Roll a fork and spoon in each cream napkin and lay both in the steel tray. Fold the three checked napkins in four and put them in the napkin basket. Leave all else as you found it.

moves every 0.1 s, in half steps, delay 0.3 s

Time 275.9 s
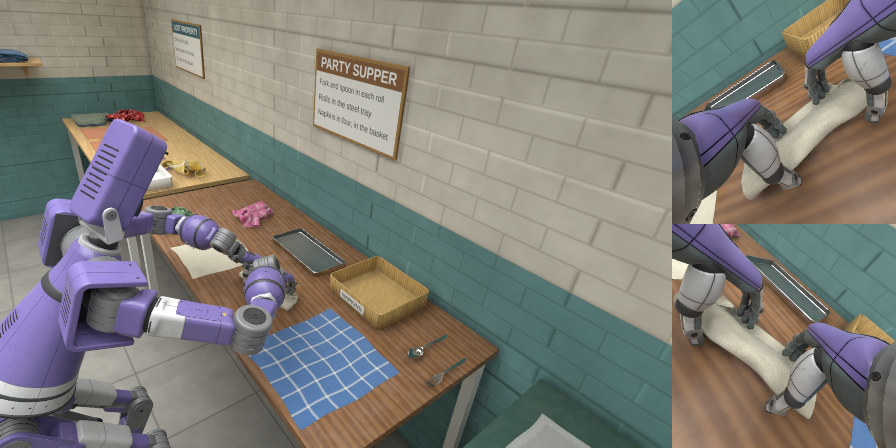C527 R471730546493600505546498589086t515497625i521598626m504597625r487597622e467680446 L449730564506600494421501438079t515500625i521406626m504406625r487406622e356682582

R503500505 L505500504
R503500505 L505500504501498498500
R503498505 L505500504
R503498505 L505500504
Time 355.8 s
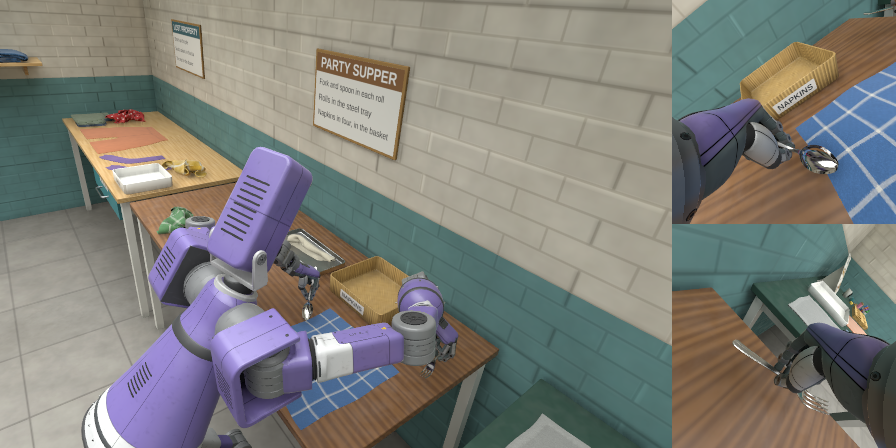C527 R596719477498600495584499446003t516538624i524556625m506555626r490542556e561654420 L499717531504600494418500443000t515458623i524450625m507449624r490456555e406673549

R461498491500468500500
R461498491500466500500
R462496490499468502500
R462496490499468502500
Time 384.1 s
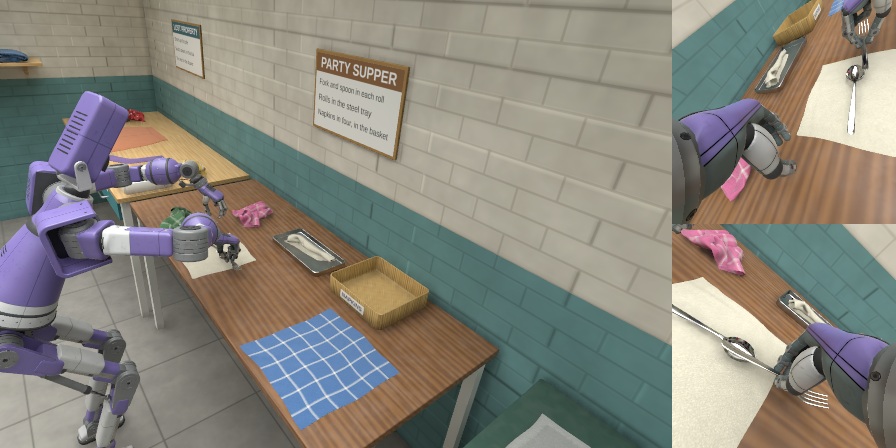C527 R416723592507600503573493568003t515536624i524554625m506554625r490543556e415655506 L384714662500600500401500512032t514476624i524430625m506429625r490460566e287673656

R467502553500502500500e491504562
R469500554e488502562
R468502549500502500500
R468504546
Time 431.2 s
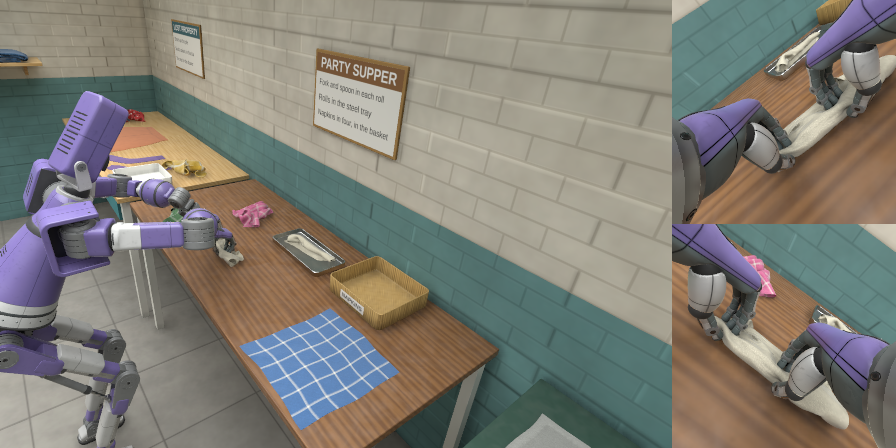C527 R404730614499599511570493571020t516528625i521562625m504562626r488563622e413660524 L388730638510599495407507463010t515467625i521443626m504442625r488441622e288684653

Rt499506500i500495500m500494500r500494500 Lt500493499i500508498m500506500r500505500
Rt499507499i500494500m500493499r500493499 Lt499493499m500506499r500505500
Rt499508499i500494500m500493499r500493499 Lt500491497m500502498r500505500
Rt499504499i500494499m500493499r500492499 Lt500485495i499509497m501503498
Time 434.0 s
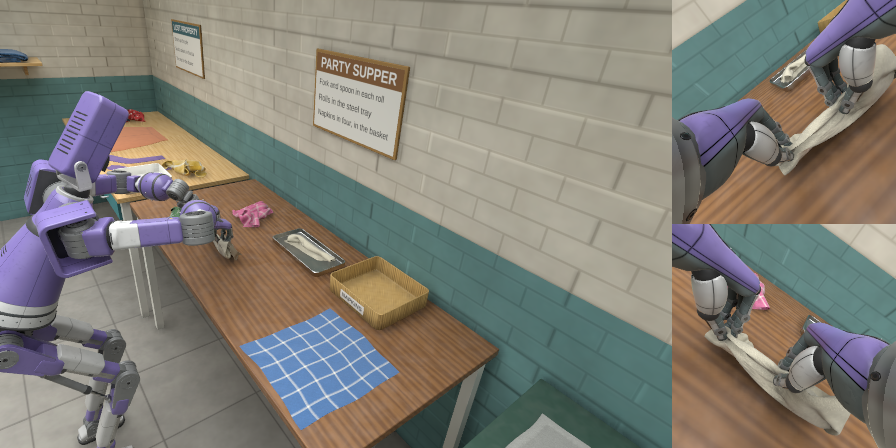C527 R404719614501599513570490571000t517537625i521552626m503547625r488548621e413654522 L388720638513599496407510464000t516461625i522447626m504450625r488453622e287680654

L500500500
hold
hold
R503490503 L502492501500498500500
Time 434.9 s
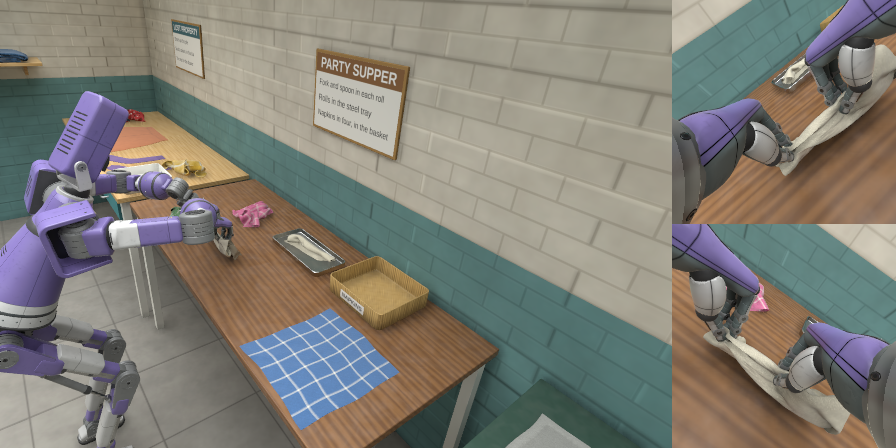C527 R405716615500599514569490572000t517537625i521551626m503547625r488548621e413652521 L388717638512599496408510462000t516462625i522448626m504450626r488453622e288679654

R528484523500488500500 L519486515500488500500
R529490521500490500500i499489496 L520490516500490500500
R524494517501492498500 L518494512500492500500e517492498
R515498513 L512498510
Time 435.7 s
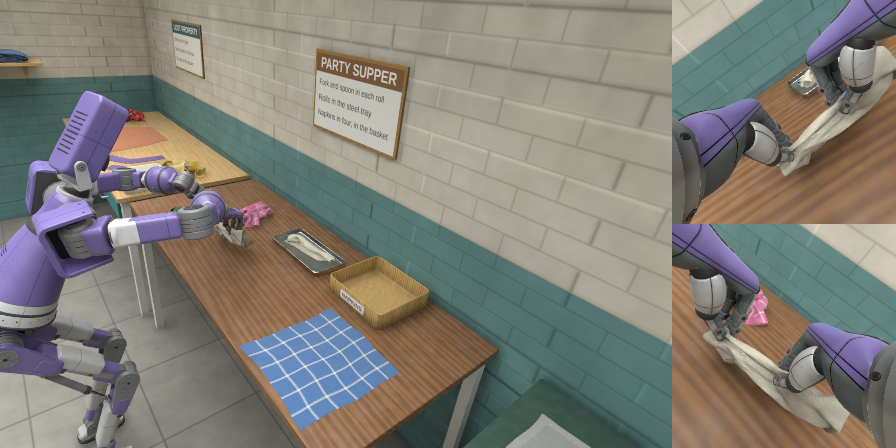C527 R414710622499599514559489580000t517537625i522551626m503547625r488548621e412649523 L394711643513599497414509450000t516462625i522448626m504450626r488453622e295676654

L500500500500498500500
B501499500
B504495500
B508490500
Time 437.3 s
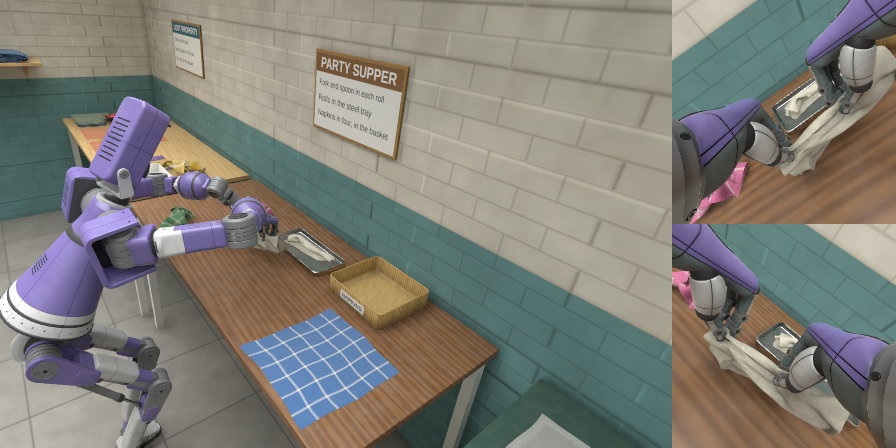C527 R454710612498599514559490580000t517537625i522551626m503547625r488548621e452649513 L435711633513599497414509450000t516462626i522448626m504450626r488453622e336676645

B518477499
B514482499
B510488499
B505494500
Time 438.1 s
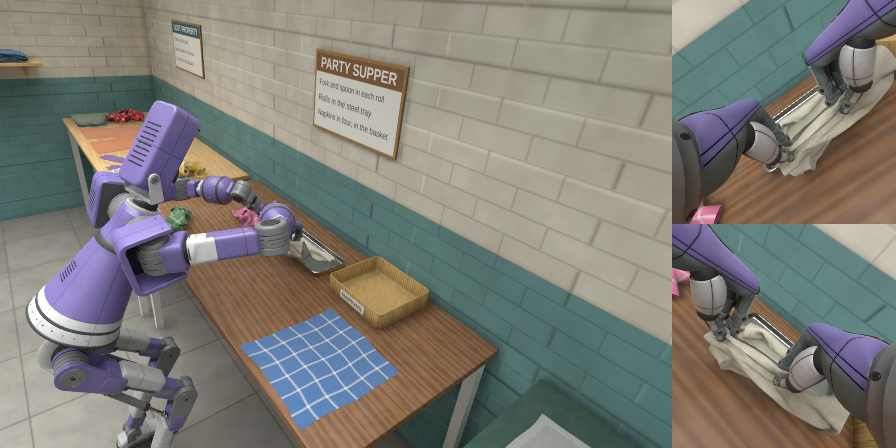C527 R474710608498599514559490580000t517537625i522551626m503547625r488548621e471649508 L455711628512599497414509451000t516462626i522448626m504450626r488453622e355676640

hold
hold
hold
hold
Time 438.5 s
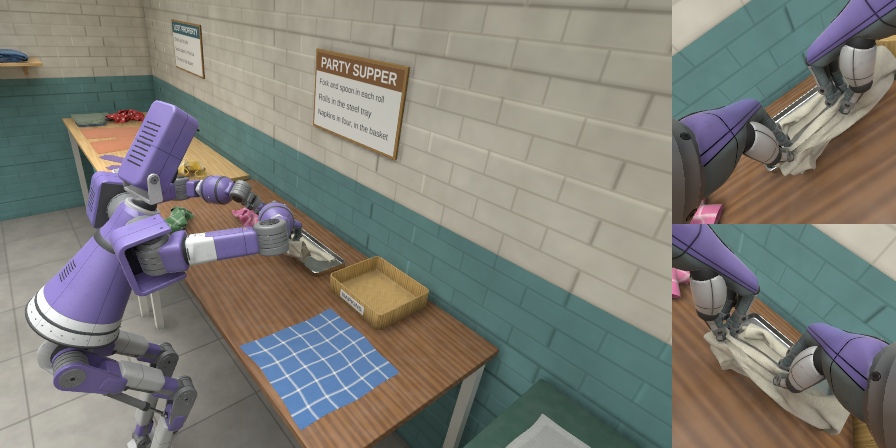C527 R473710607499599514559490580000t517537625i522551626m503547625r488548621e471649508 L454711628513599497414510451000t516462626i522448626m504450626r488453622e355676640

hold
R504504501 L504504501
R509508502 L509508502
R515514504500498500500 L513514503500498500500
R518516507 L516518505
R522518508 L521520506t500488496
R524520509 L522522508i498509497
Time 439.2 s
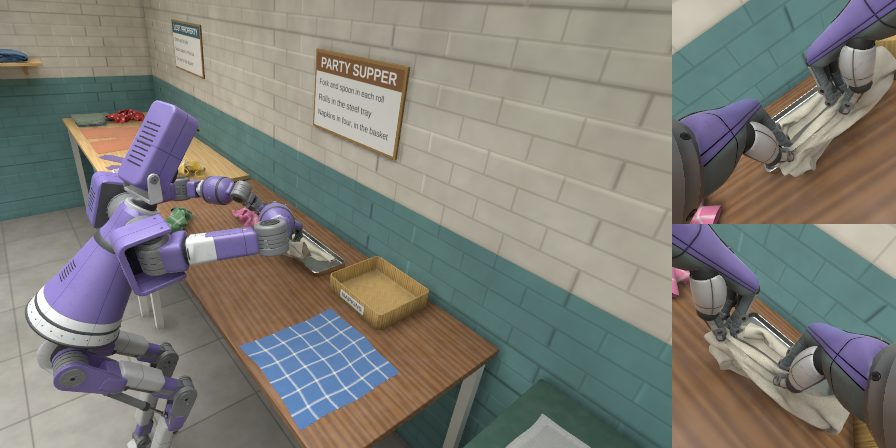C527 R474711608498599514559490580000t517537625i522551626m503547625r488548621e471650508 L455712628513599497414510451000t516462626i522448626m504450626r488453622e356677640

R524522509 L522522511
R522520511 L522522511t500487496
R522518511 L522520511
R524518512 L524518512i499509497
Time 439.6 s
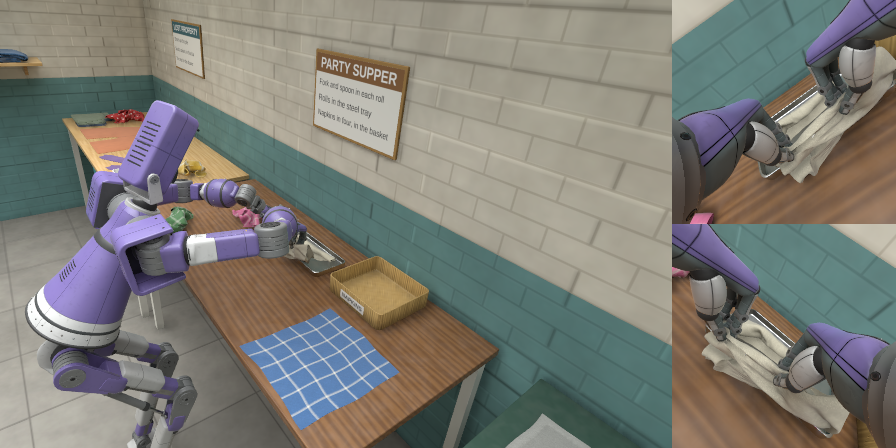C527 R479716610498599514558490581000t517537625i522551626m503547625r488548621e471653510 L460716630513599497414509450000t515462626i522448626m504450626r488453622e360679638

R524514515 L524514515m500502498
R526514516 L526514516t501486495
R524512517e494504521 L526512516i499510496
R524510517 L523512516t501485495m500503499
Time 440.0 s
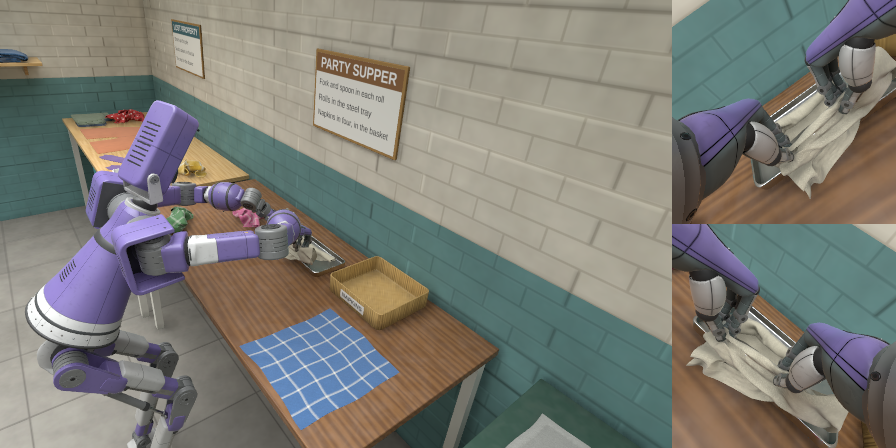C527 R484720612498599514558490581000t517537625i522551626m503547625r488548621e470656513 L465720632513599497414509450000t515462626i521448626m504450626r488453622e364680636

R521510515 L521512515
R517512511 L517512514
R512510510 L512510510i498511496
R508506509 L509506508t501485495
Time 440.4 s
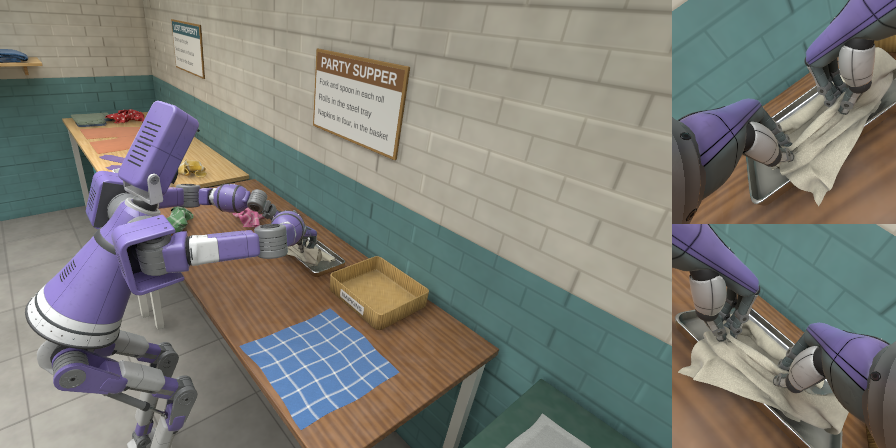C527 R489722616498599514558490581000t517537625i522551626m503547625r488548621e469658517 L470723636512599497414509450000t515461625i522448626m504450625r488453622e368681634

R505502504 L505504504
Lt501484495
hold
Lt501483494
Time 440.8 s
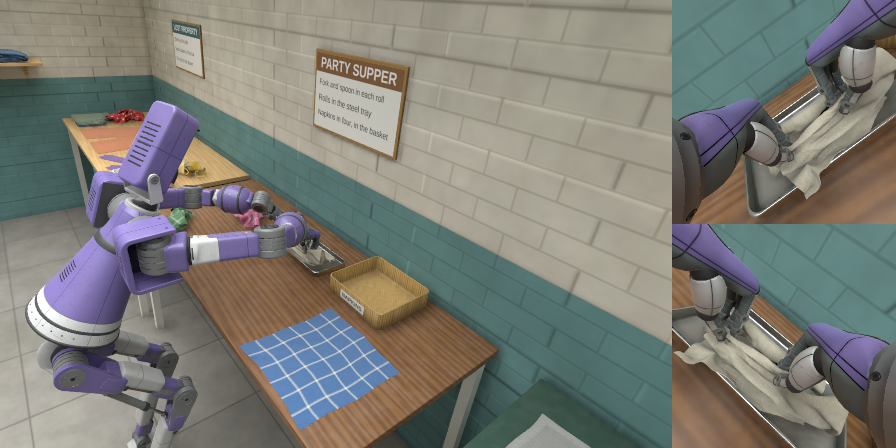C527 R492724618498599514558490581000t517537625i522551626m503547625r488548621e468659519 L472725638513599497414509450000t515461625i522448626m504451625r488453622e370682633

Li498512495m501503498
R500498500500502500500 L502498501500502500500
R500496500500506500500 L505494504500506500500t501483494
R500494500500510500500 L508492506500510500500i499513495m500504498
R499492502500512500500 L508492509500512500500t502483494e506486502
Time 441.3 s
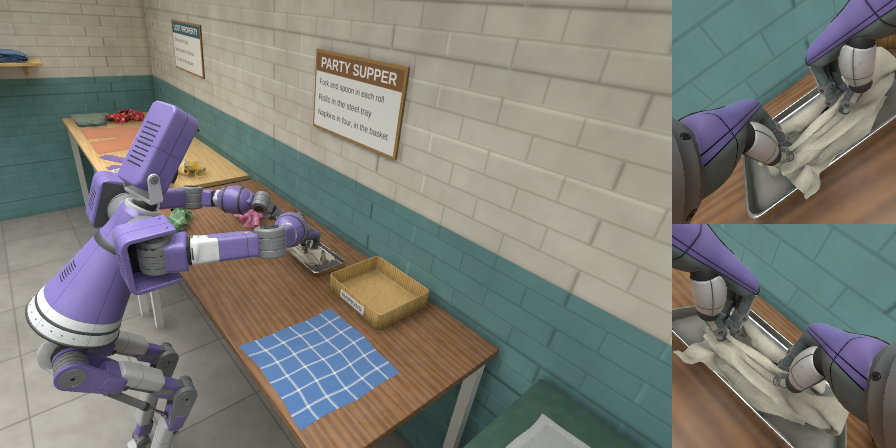C527 R492724617498599514558490580000t517537625i522551626m503547625r488548621e468659519 L472725638513599497414510450000t515461625i521447626m504450625r488453622e370682633

R500492503500512500500 L511494512500512500500i499514495
R500494503500512500500 L513494513500512500500t502482493
R502496501500512500500 L512496510500512500500
R503498503500510500500 L511496509501510498500
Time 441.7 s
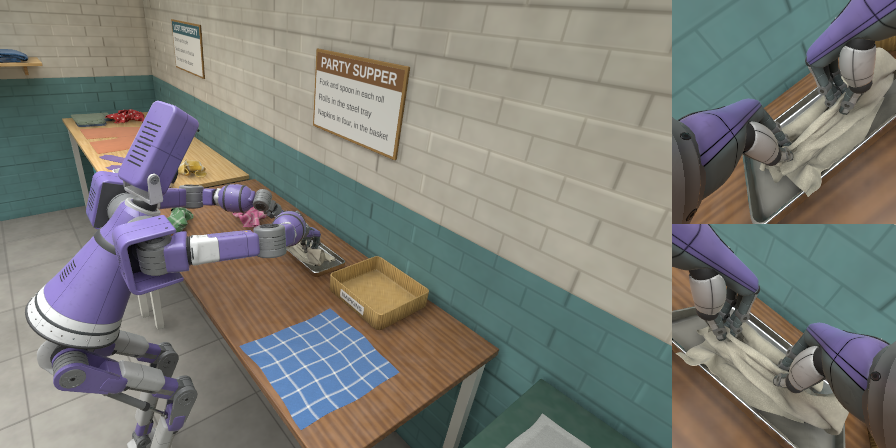C527 R492723618500599514564490576000t517537625i522551626m503547625r488548621e468658520 L474724639512599496411509456000t515460625i521447626m504450625r488453622e371679633

R503498503500506500500 L509498505500506500500
R503500503500504500500 L506500505500504500500
hold
hold
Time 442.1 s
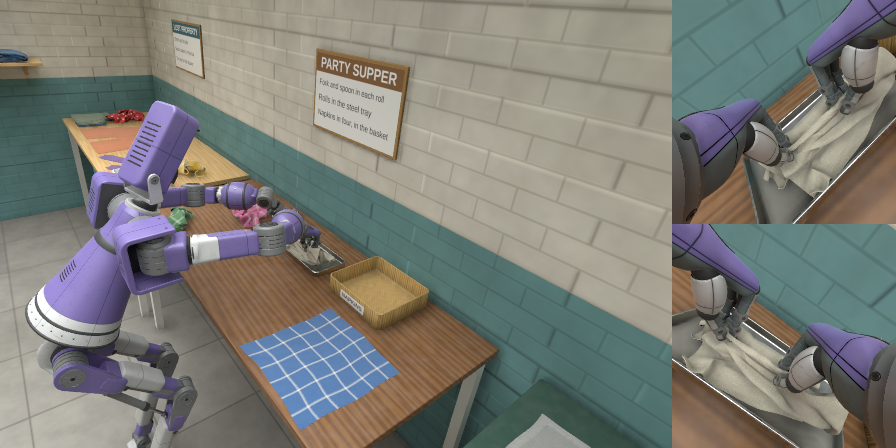C527 R492722618501599514570490571000t517537625i522551626m503547625r488548621e467658521 L476723642512599496407510463000t515462625i521448626m504451625r488453622e373678632

L500500500
hold
hold
L497500497500498500500
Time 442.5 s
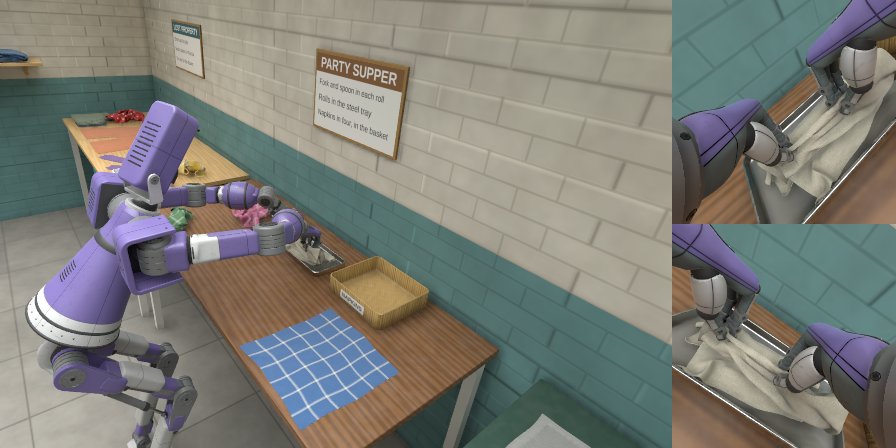C527 R493722618501599514571490570000t517537625i522551626m503547625r488548621e467658521 L477723642512599495407510465000t515462625i521448626m504451625r488453622e374678632

R497498497500496500500 L494500495500496500500
R495498496500494500500 L489502491500494500500
R497498495500492500500 L488502490500492500500
R494500495500490500500 L486502489500490500500
R494500495500490500500 L486500489500490500500
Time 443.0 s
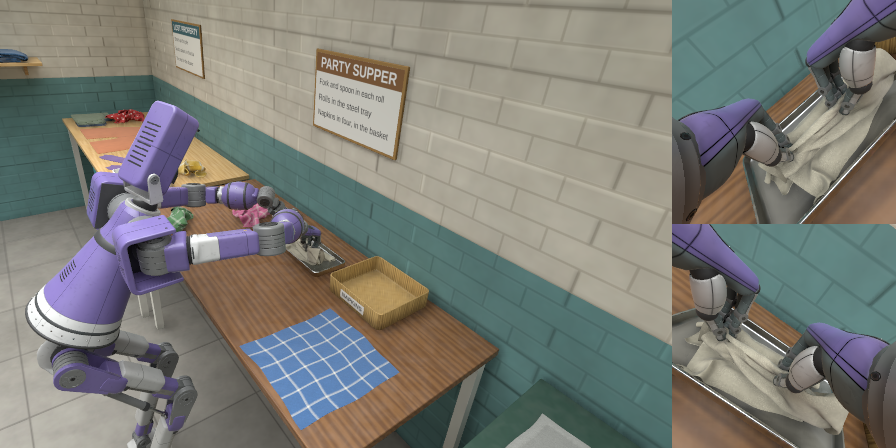C527 R492722618501599514569490571000t517537625i522551626m503547625r488548621e467658521 L476723641512599496408510463000t515462625i521448626m504451625r488453622e372679633

R492502494499490502500 L485502487500490500500
R492504494499490502500e502494494 L485504487500490500500
R494508495500490500500 L486508489500490500500
R494510495500490500500 L488512490500490500500
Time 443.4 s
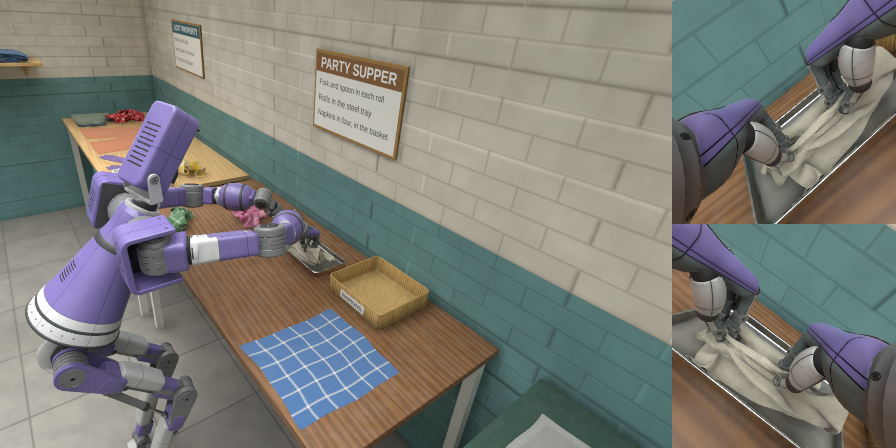C527 R491722617500599514565490576000t517537625i522551626m503547625r488548621e468658519 L473723639513599497411510456000t515462625i521448626m504451625r488453622e369680634

R495512496500492500500 L489514491500492500500
R497510497500494500500 L492512494
R498510499 L495510496499498502500
R500508500500498500500 L497508497499498502500
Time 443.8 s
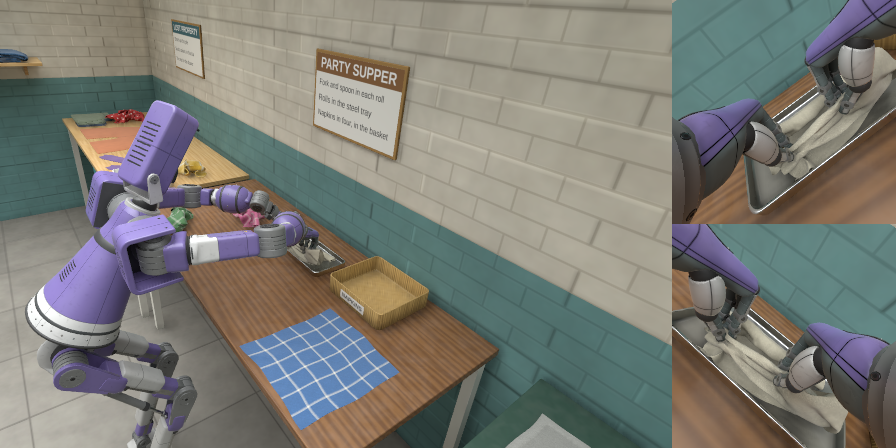C527 R490724616498599513559490580000t517537625i522551626m503547625r488548621e469659518 L470725637513599498414510450000t515462625i521448626m504451625r488453622e368682634

hold
L500502500
hold
hold
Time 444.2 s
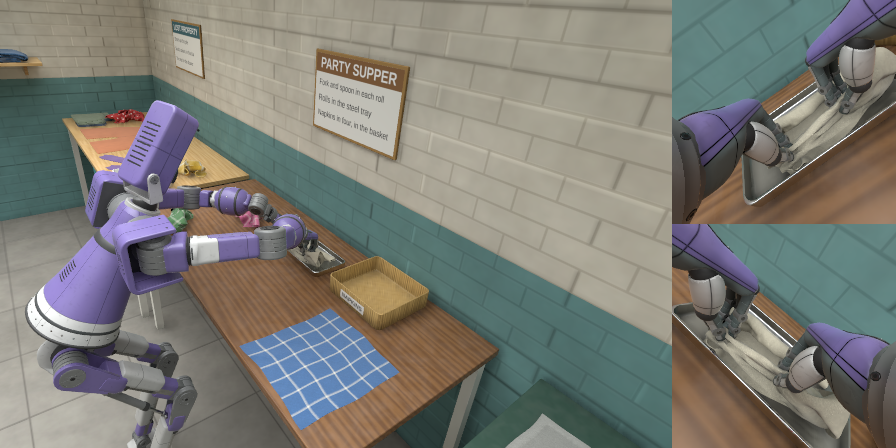C527 R489726616498599513557490582000t517537625i522551626m503547625r488548621e469660517 L469727636513599497415509448000t515462625i521448626m504451625r488453622e367683634

hold
R498502499 L500502500t501485495i499510496m501502499
R498504499 L500506500t501489497i499508498m500501500
R500506500 L500508500
R500508500 L500508500
R499498502 L500500500t501487496i499510497m501502499
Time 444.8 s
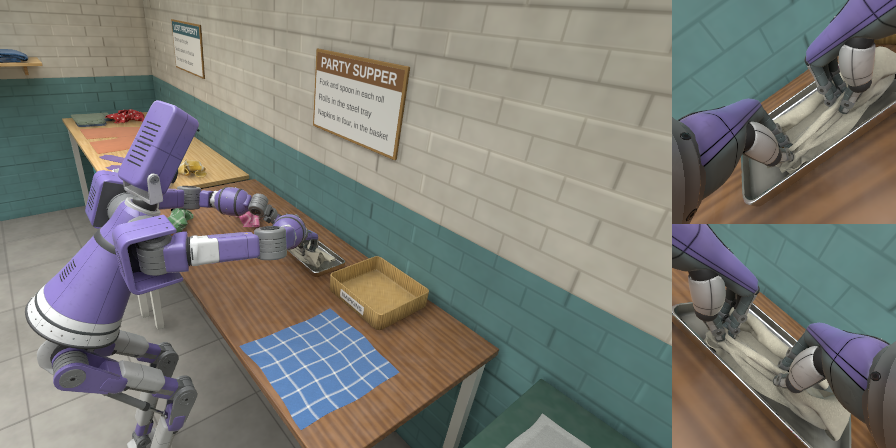C527 R489726616498599514557490582000t517537625i522551626m503547625r488548621e469660517 L470727636513599497415509448000t515462626i522449626m504451625r488453622e367683634

L500498500
hold
hold
hold
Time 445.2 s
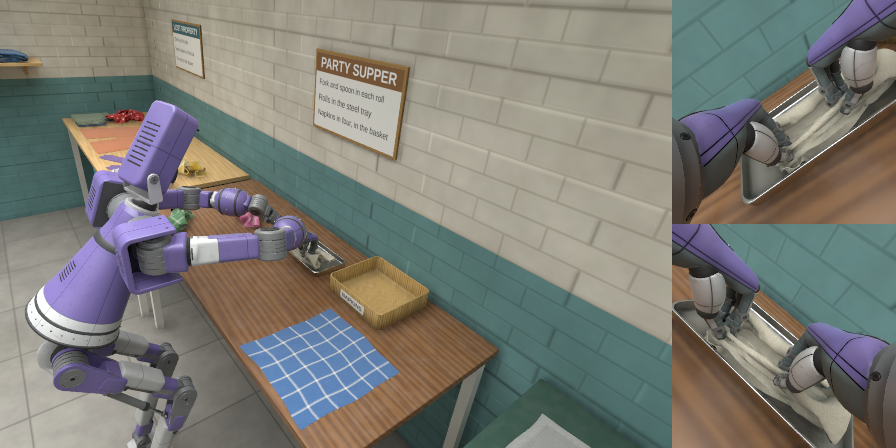C527 R489727616498599514557490582000t516537625i522551626m503547625r488548621e469660517 L469728636512599497415509448000t515461625i522447626m504450626r488453622e367683634

hold
Lm500503498
R500502500
R498506499 Lt501486495
R498508499 Li498510496
R500506500
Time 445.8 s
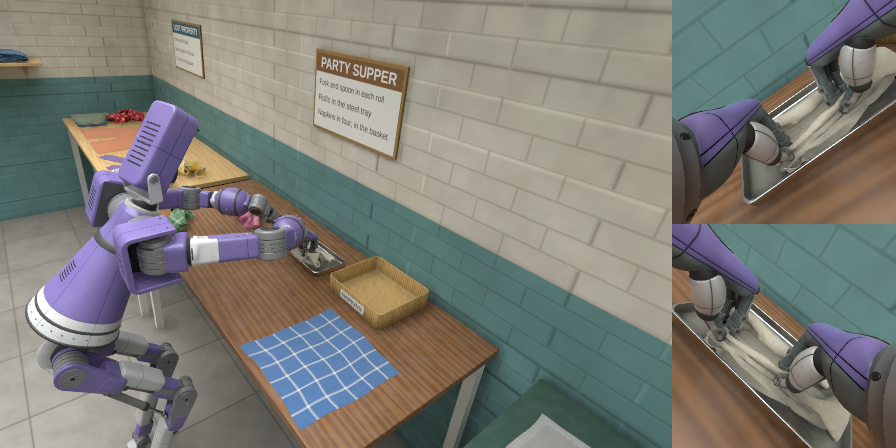C527 R489727616498599514557490582000t516537625i522551626m503547625r488548621e469660517 L469727636513599497415509448000t516461625i522448626m504450625r488453622e367683634

R500506500 Lt501485495i498511496
R499506502
hold
Lt501484495
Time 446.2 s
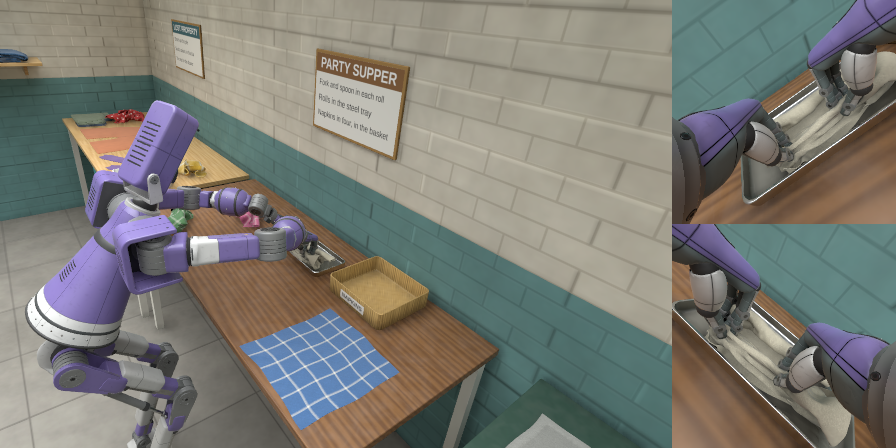C527 R489728616498599514557490581000t516537625i522551626m503547625r488548621e469661517 L469727636513599497415509448000t515461625i522447626m504450625r488453622e367683634

R500500500 Lt501483494m500503498
Li498511496
Lt501482493i498512495m500504498
hold
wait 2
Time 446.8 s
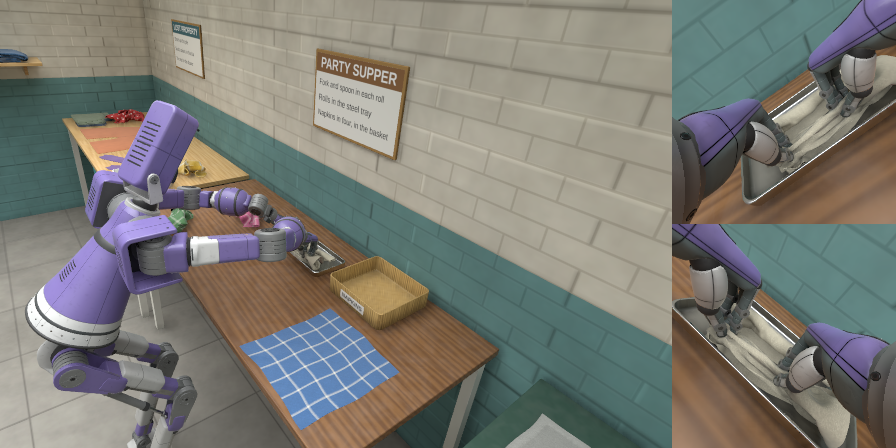C527 R489729616498599514557490582000t516537625i522551626m503547625r488548621e469661518 L469727636513599497415509448000t514461625i520448626m504450625r488453622e367683634

Li500513495
Rt500512496i499494498m501502500r500503500 Lt502487495i500509497m500500499r499496500
Rt499499499i499507501m500512501r500511501 Lt501499498i500497499m500492500r499490500
Rt499488500i499517500m500520501r499523502 Lt500510499i499492498m500488500r500486500
Rt499485500i499518500m500516500r500518501 Lt500512500i500485500m500486501r500485500
Rt499486500i500515499m500512500r500510499 L500498500t500511501i500487500r501489500
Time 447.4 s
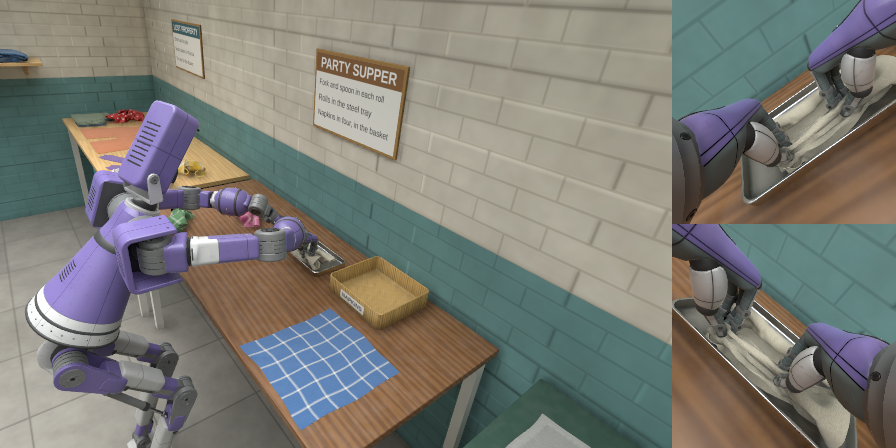C527 R489729616498599514557490582000t516538625i522552626m504549625r488550621e469661518 L469727636512599497415509448000t515461625i521448626m504449624r487451622e367683634

Rt500494500i500506499r500503499 Lt500505500i500494500r500494500
Rt500499500 Lt500501500i500499500
Rr500501500
hold
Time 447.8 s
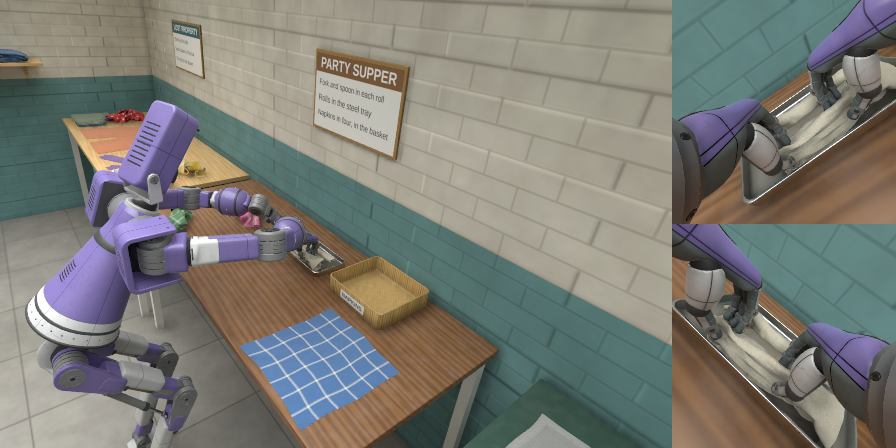C527 R489729616498599514557490582032t515523624i521570626m504569625r487569622e469661518 L469727636513599497415509448023t515472625i521434625m504435625r488435622e367683634

hold
L502500501
R502498501
L502498501
L502498501
hold
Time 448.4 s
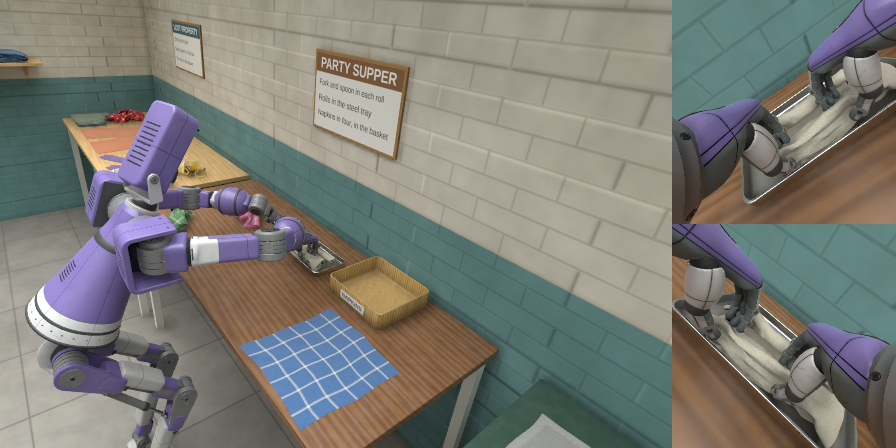C527 R489729616498599514557490582032t515523624i521570626m504570625r487571622e469661518 L470727636513599497415509448024t515473624i521433625m504434625r487434622e367683634

L502498501
R500498500
L502498501
hold
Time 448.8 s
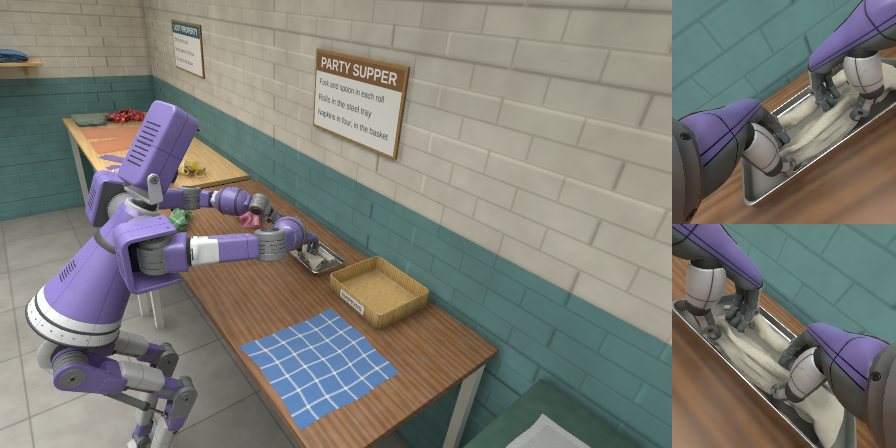C527 R489728616498599514557490582032t515523624i521570626m504570625r487571622e469661518 L470727636513599497415509448024t515473624i521434625m504434625r487434622e368682634

L503498500
hold
hold
hold
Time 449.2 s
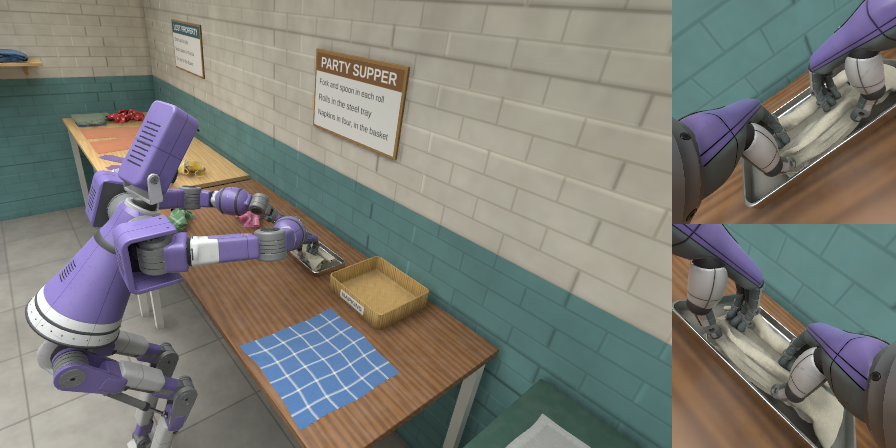C527 R489728616498599514557490582032t515523624i521570626m504570625r487571622e469661518 L470727637513599497415509448024t515473624i521434625m504434625r487434622e368682634

R501484498 L499486502
R501468498 L499472502
R501454498 L499458502
R501450496 L496454502500498500500
R504450485497504500500e504466485 L489456504502498501500
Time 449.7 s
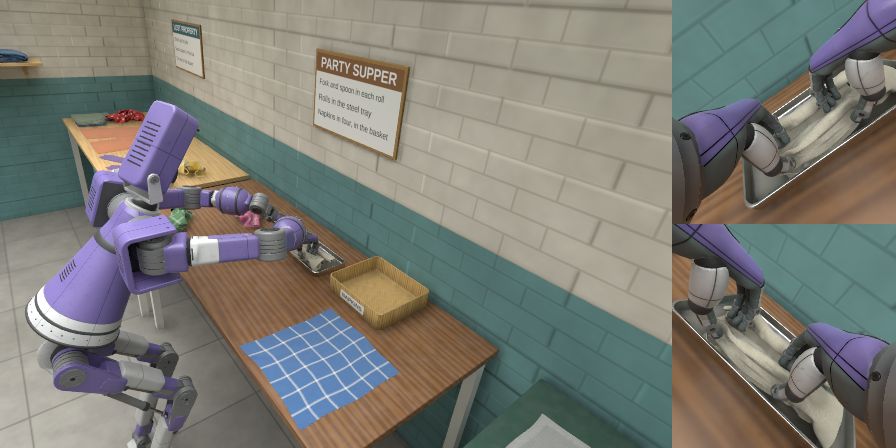C527 R490726616498599514557490582032t515523624i521570626m504570625r487571622e469659517 L470725637513599497415509448024t515473624i521434625m504434625r487433622e368681634

R504458470494510501500e505462478 L478464505502496504500
R504462451493512499500 L464470506501496506500
R501464436493512499500 L452472508499496507500
R500470425492512501500 L445478504499496507500
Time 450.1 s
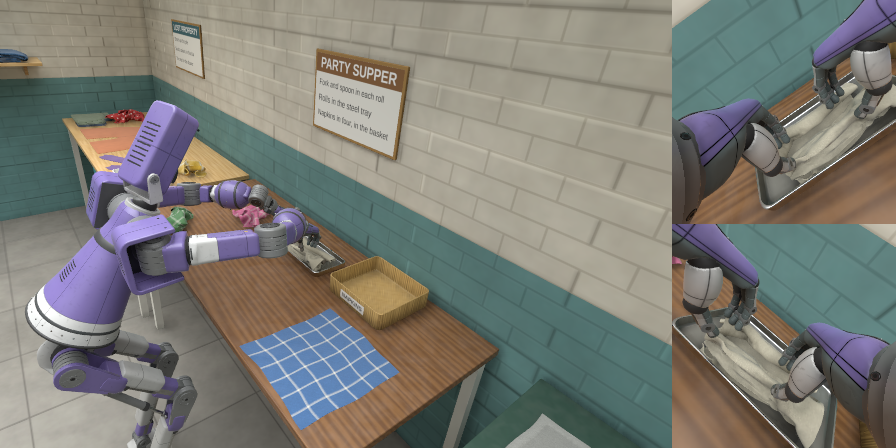C527 R490716614499599513559491580032t515523624i521570626m504570625r487571622e470653514 L469716637512599498415509447024t515473624i521434625m504434625r487433622e367677636

R496474422493512502500 L442478502501496506500
R492480424494512501500 L441482496502494507500
R486482429493512499500e502478444 L442482492502494507500e462484515
R482486434493514499500e499478450 L445482486501494506500e463484514
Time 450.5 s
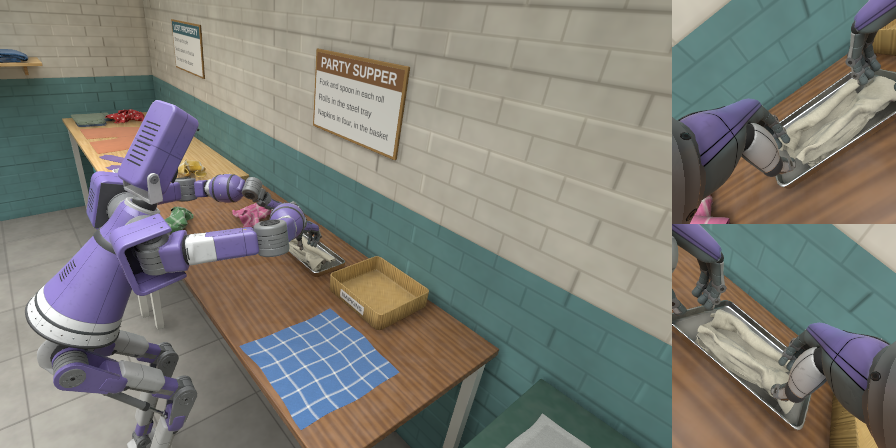C527 R490709600500600508566495575032t515523624i521570626m504570625r487571622e472647501 L458710638508600499417506445024t515473624i521434625m504434625r487433622e359675639

R478488438494514501500e498484455 L444484483501494506500e466488511
R477492443496514499500e497488459 L447488480502494504500e468492507
R475494449496512499500 L452490479502494504500
R479496462497508500500 L463494482500494503500
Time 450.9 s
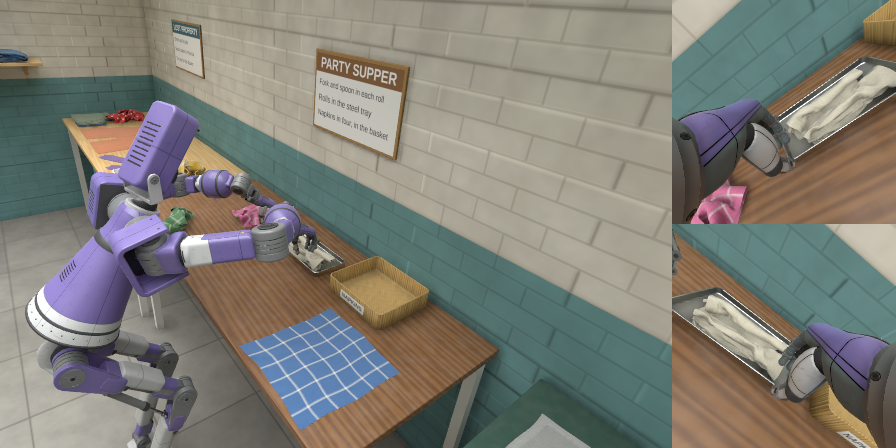C527 R487705585501600504572497569032t515523624i521570626m504570625r487571622e472644490 L446706636504600500419504441024t515473624i521434625m504434625r487433622e351672642

R485498475497506500500 L475496487
R493500486 L487498494
hold
hold
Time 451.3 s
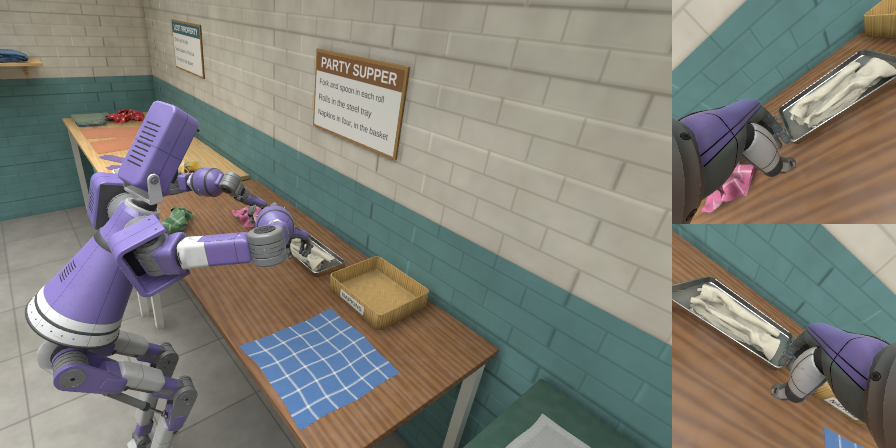C527 R482704575501600502578498563032t515523624i521570626m504570625r487571622e472643484 L437705632502600502422503438024t515473624i521434625m504434625r487433622e346671643

L501500498
hold
hold
hold
B499498501
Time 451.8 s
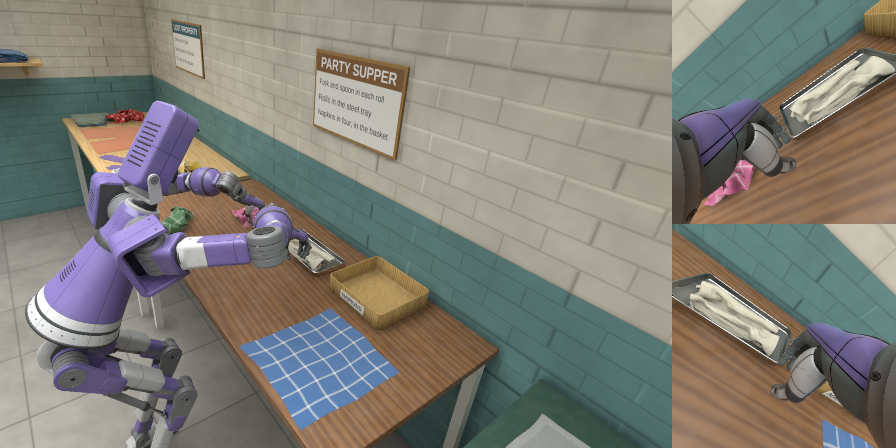C527 R482704574502600501578498562032t515523624i521570626m504570625r487571622e471643484 L436704632502600501422502438024t515473624i521434625m504434625r487433622e346671643

B499495501
B498492502
B497490502
B496488503
B496485504
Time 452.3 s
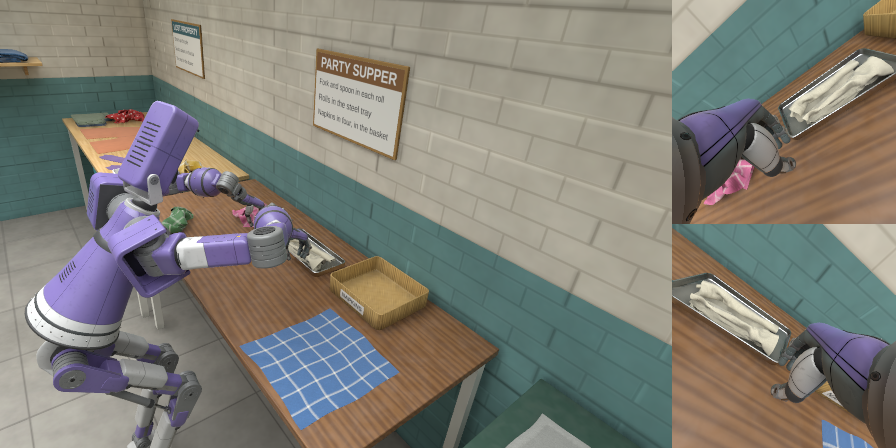C527 R482704573502600501578498563032t515523624i521570626m504570625r487571622e472643482 L436704631502600501422502437024t515473624i521434625m504434625r487433622e346671641

B495483505
B495481505
B494478506
B494476507
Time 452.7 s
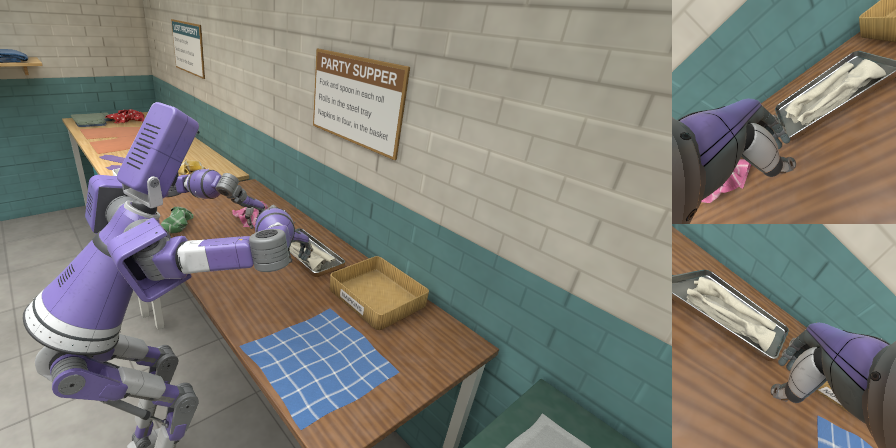C527 R484704569502600501577498564032t515523624i521570626m504570625r487571622e475643478 L437704626502600501423502437024t515473624i521434625m504434625r487433622e347671636

B493474507
B492473507
B491471508
B491469508
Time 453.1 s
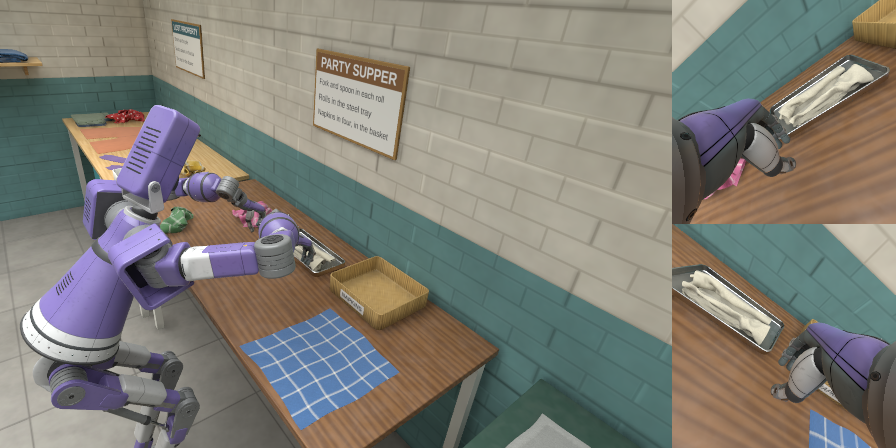C527 R487704562502600501576498565032t515523624i521570626m504570625r487571622e480643471 L439704618502600501424502435024t515473624i521434625m504434625r487433622e349671626

B491467509
B491465509
B491464510
B490462510
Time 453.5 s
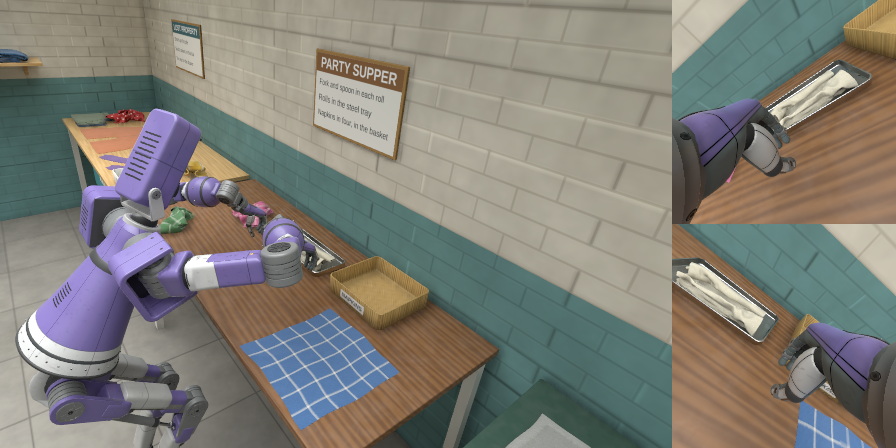C527 R491704553502600501574498567032t515523624i521570626m504570625r487571622e486643462 L442704608502600501425502433024t515473624i521434625m504434625r487433622e351671613

B489461511
B489461510
B489459511
B489459511
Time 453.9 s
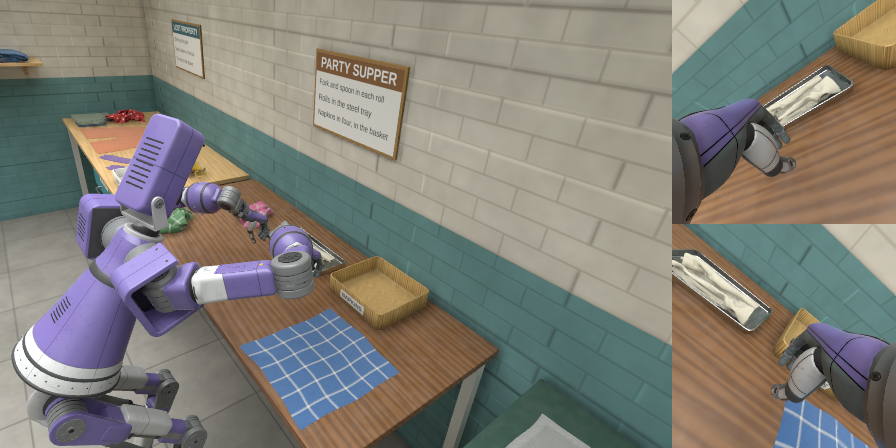C527 R496704542501600501572498569032t515523624i521570626m504570625r487571622e494643451 L445704595502600501427502431024t515473624i521434625m504434625r487433622e355671599

B488459511
B488459511
B489458511
B489458511
